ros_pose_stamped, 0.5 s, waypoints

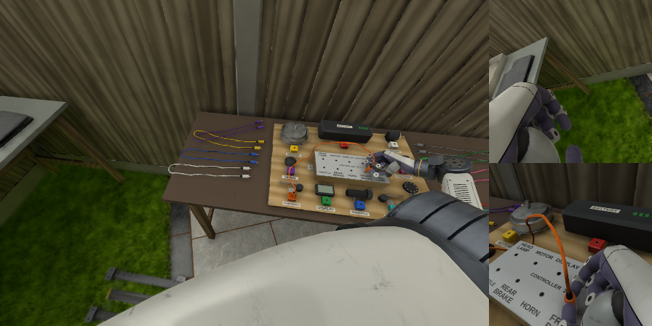R 303 -609 871, 20 67 -72, 97 -26 3, 2, tips 18 35 106, 18 58 108, 6 46 63, -10 43 56, -22 42 51. L 390 469 1136, 0 0 -100, -100 1 0, 10, tips 17 -29 107, 18 -65 108, 6 -43 74, -10 -40 66, -21 -40 59. Base. Head -22 55. Camera 117 -27 1474, 53 -22 -82, -38 -93 0
right_pose: {position: {x: 0.3033, y: -0.6091, z: 0.8705}, orientation: {x: -0.731, y: -0.568, z: -0.308, w: 0.218}}
right_gripper: {position: 0.0020}
right_thumb: {thumb_x: 0.0176, thumb_y: 0.0349, thumb_z: 0.1059}
right_index: {index_x: 0.0182, index_y: 0.0583, index_z: 0.1082}
right_middle: {middle_x: 0.0064, middle_y: 0.0455, middle_z: 0.0627}
right_ring: {ring_x: -0.0105, ring_y: 0.0428, ring_z: 0.0556}
right_little: {little_x: -0.0223, little_y: 0.0421, little_z: 0.0506}
left_pose: {position: {x: 0.3904, y: 0.4690, z: 1.1364}, orientation: {x: -0.705, y: 0.709, z: -0.001, w: 0.002}}
left_gripper: {position: 0.0098}
left_thumb: {thumb_x: 0.0174, thumb_y: -0.0290, thumb_z: 0.1066}
left_index: {index_x: 0.0179, index_y: -0.0647, index_z: 0.1078}
left_middle: {middle_x: 0.0062, middle_y: -0.0431, middle_z: 0.0744}
left_ring: {ring_x: -0.0097, ring_y: -0.0401, ring_z: 0.0659}
left_little: {little_x: -0.0215, little_y: -0.0395, little_z: 0.0594}
base: {forward: 0.0000, left: 0.0000, turn_left: 0.000}
head: {pan: -0.387, tilt: 0.959}

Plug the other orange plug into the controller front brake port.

right_pose: {position: {x: 0.3028, y: -0.6091, z: 0.8639}, orientation: {x: -0.731, y: -0.568, z: -0.308, w: 0.218}}
right_gripper: {position: 0.0000}
right_thumb: {thumb_x: 0.0191, thumb_y: 0.0538, thumb_z: 0.0947}
right_index: {index_x: 0.0223, index_y: 0.0393, index_z: 0.0958}
right_middle: {middle_x: 0.0064, middle_y: 0.0455, middle_z: 0.0628}
right_ring: {ring_x: -0.0107, ring_y: 0.0430, ring_z: 0.0555}
right_little: {little_x: -0.0219, little_y: 0.0422, little_z: 0.0506}
left_pose: {position: {x: 0.3903, y: 0.4690, z: 1.1365}, orientation: {x: -0.705, y: 0.709, z: -0.001, w: 0.002}}
left_gripper: {position: 0.0100}
left_thumb: {thumb_x: 0.0172, thumb_y: -0.0289, thumb_z: 0.1066}
left_index: {index_x: 0.0174, index_y: -0.0645, index_z: 0.1079}
left_middle: {middle_x: 0.0061, middle_y: -0.0432, middle_z: 0.0741}
left_ring: {ring_x: -0.0096, ring_y: -0.0402, ring_z: 0.0663}
left_little: {little_x: -0.0213, little_y: -0.0396, little_z: 0.0595}
base: {forward: 0.0001, left: 0.0001, turn_left: 0.000}
